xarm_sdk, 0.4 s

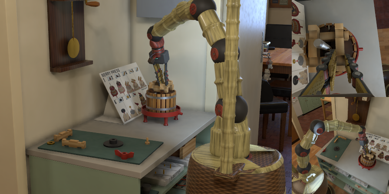R 558 -397 230, 1 -35 -94, -100 -2 0, 19. Base. Camera -570 1663 715, 50 -83 -24, -86 -52 0
arm.set_servo_cartesian([557.9, -396.5, 229.5, 180.0, -20.2, -88.8])
arm.set_gripper_position(124)
base.move(0.0, 0.0, 0.0)

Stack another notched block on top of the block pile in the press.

arm.set_servo_cartesian([557.7, -396.5, 230.9, 180.2, -20.2, -88.9])
arm.set_gripper_position(220)
base.move(0.1, 0.1, 0.0)
